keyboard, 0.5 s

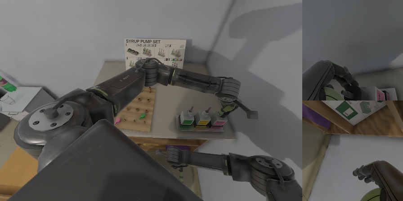R 193 731 52, 23 75 -62, 59 40 70, 96, tips 15 -12 123, 21 106 124, 4 106 125, -13 107 122, -28 104 102. L 364 482 285, -1 100 -1, -91 -1 -41, 33, tips 16 -23 124, 24 -71 125, 6 -71 126, -10 -40 65, -21 -39 59. Base. Head 37 53. Camera 1418, 0 80 60, 100 0 0

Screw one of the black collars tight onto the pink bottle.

L> d1 w1 e42 x16 thumb 0 -2 -1 index -1 3 -1 middle 0 3 -1 ring 0 0 -4 little 0 0 -4
